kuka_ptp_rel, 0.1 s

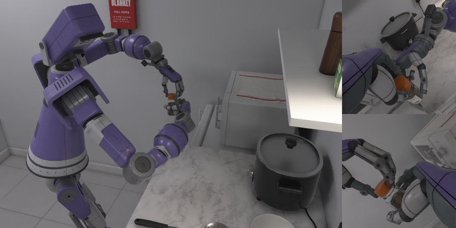R joints 35 46 -28 103 113 -41 24, 452 -75 236, -21 96 -19, 98 22 0, 58, tips 15 10 124, 24 84 126, 6 83 125, -10 41 66. L joints 111 25 -91 99 89 -56 23, 451 -73 283, -2 -3 -100, -56 83 -1, 30, tips 16 -23 124, 22 -69 125, 4 -68 125, -13 -59 120. Torso joints 531. Camera -161 -1178 865, 42 77 -47, 88 -48 -1

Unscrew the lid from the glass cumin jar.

R: PTP_REL {A1 0.06, A2 0.10, A3 0.07, A4 0.17, A5 0.00, A6 0.03, A7 0.09}
R: GRIP(58.0)
L: PTP_REL {A1 -2.91, A2 -1.86, A3 4.05, A4 -5.27, A5 5.81, A6 -4.97, A7 -14.94}
L: GRIP(15.3)
